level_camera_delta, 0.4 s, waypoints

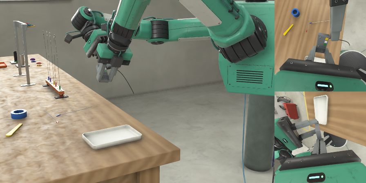R -107 242 1204, 46 75 -49, -47 66 58, 2. L -113 271 1144, -36 87 34, 87 18 46, 31. Camera 450, 0 27 96, 100 1 0

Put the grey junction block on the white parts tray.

R494499498499501501498 L503500502500501501469
